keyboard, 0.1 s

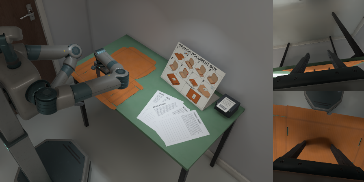R -227 1408 1390, 1 100 1, -70 0 71, 110. L -401 1442 1225, 51 72 48, -69 1 72, 80. Base. Camera 2223, 1 74 68, 100 -1 0

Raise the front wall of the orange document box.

R> a6 s14 L> d1
